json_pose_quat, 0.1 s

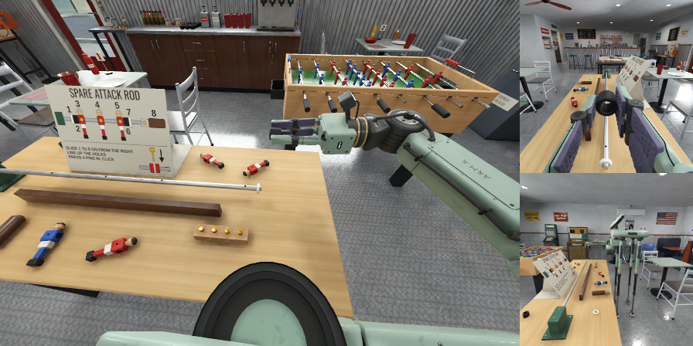R 565 -2 264, -2 100 -9, 100 2 0, 26. Base. Camera 235 8 493, 67 7 -74, 10 -99 0
{"arm": {"position": [0.565, -0.002, 0.264], "rotation": [0.482, -0.517, -0.525, -0.474], "gripper": 0.026}, "base": [0.000, 0.000, 0.000]}

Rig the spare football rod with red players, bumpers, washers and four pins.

{"arm": {"position": [0.565, -0.002, 0.265], "rotation": [0.482, -0.517, -0.525, -0.473], "gripper": 0.018}}
